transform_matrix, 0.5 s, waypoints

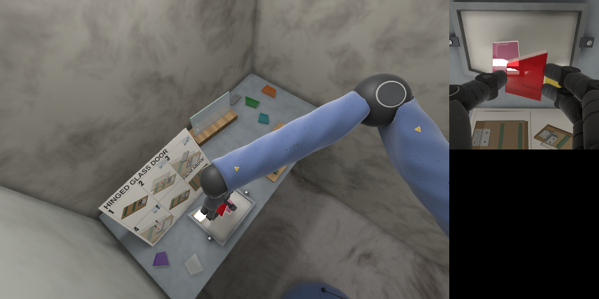R 813 -72 99, 0 0 -100, 5 100 0, 46, tips 0 -34 176, 15 34 178, -15 34 178. Base. Camera 619 69 990, 34 -35 -88, -77 -64 -4
matrix: -0.999 0.055 -0.002 0.813 0.055 0.999 0.002 -0.072 0.002 0.002 -1.000 0.099; gripper: 0.046; thumb: 0.000 -0.034 0.176; index: 0.015 0.034 0.178; middle: -0.015 0.034 0.178
base: 0.000 0.000 0.000

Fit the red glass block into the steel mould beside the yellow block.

matrix: -1.000 0.006 -0.002 0.804 0.006 1.000 0.007 0.002 0.002 0.007 -1.000 0.063; gripper: 0.031; thumb: 0.000 -0.016 0.171; index: 0.015 0.020 0.174; middle: -0.015 0.020 0.175
